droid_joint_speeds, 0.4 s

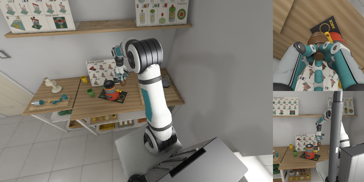R joints 1 27 93 0 60 -55, 627 -10 1048, -1 0 -100, 58 81 -1, 15, tips 0 -15 146, 15 -4 146, 9 13 146, -9 13 147, -15 -5 147. Torso joints 707. Base. Camera 10 153 1647, 56 -28 -78, -45 -89 0

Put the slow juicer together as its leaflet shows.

[-0.35, 0.34, -0.69, 0.00, 0.35, 0.35, 0.99, 0.000, 0.000, 0.000, 0.000, 0.000, 0.000, 0.000, 0.000, 0.000, 0.000, 0.000, 0.000, 0.000, 0.002, 0.000, 0.000, 0.000, 0.000, 0.000]
